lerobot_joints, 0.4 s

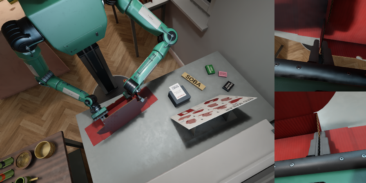R joints -18 17 -26 104 -43 -34 59, 466 -186 59, 87 0 -50, 0 -100 0, 2. L joints 50 28 -89 102 63 -83 74, 409 69 107, -20 -1 -98, -1 -100 1, 7. Torso joints 815. Base. Camera 839 -72 1049, -41 18 -89, 58 81 -10
{"right_j1.pos": -18.1, "right_j2.pos": 17.0, "right_j3.pos": -25.9, "right_j4.pos": 104.1, "right_j5.pos": -42.6, "right_j6.pos": -33.6, "right_j7.pos": 59.4, "right_grip.pos": 2, "left_j1.pos": 50.3, "left_j2.pos": 27.9, "left_j3.pos": -88.6, "left_j4.pos": 101.5, "left_j5.pos": 63.1, "left_j6.pos": -83.2, "left_j7.pos": 74.1, "left_grip.pos": 6, "t1.pos": 814.8, "forward.pos": 0.0, "left.pos": 0.0, "turn_left.pos": 0.0}

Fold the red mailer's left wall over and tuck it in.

{"right_j1.pos": -18.2, "right_j2.pos": 16.0, "right_j3.pos": -25.3, "right_j4.pos": 102.5, "right_j5.pos": -44.4, "right_j6.pos": -32.3, "right_j7.pos": 60.7, "right_grip.pos": 0, "left_j1.pos": 50.1, "left_j2.pos": 38.9, "left_j3.pos": -89.4, "left_j4.pos": 106.1, "left_j5.pos": 58.6, "left_j6.pos": -77.8, "left_j7.pos": 70.2, "left_grip.pos": 0, "t1.pos": 814.3, "forward.pos": 0.1, "left.pos": -0.1, "turn_left.pos": 0.0}
